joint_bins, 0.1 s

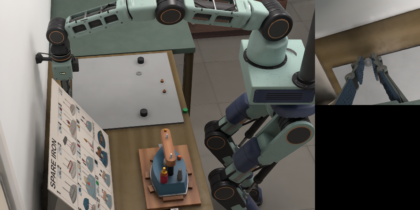R joints -14 69 -19 41 18 71 -5, 713 92 834, 0 0 -100, 12 -99 0, 20. Torso joints 320. Base. Camera 420 1418 1988, -1 -75 -66, -100 1 1

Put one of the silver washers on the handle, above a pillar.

121 118 126 143 127 123 136 33 128 128 128 128
